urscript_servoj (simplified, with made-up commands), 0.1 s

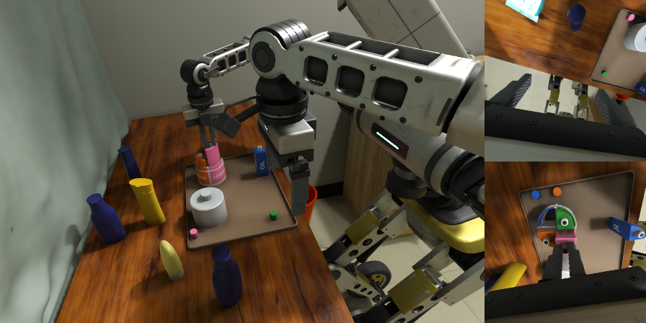R joints 130 46 -125 87 -64 88 120, 478 -290 153, -1 -1 -100, -100 -3 1, 12. L joints 142 28 -110 92 -45 97 -122, 387 115 282, 0 0 -100, 0 -100 0, 110. Torso joints 230. Base. Camera 505 464 585, -12 -81 -57, -97 22 -11
right: servoj([2.2607, 0.8051, -2.1776, 1.5135, -1.1112, 1.5427, 2.0945])
right: rq_move(227)
left: servoj([2.4782, 0.4945, -1.9260, 1.5981, -0.7932, 1.6877, -2.1367])
left: rq_move(0)
set_torso([0.230])
set_base([0.000, 0.000, 0.0000])

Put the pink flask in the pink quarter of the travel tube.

right: servoj([2.2171, 0.8229, -2.1910, 1.5520, -1.1448, 1.4818, 2.1125])
right: rq_move(237)
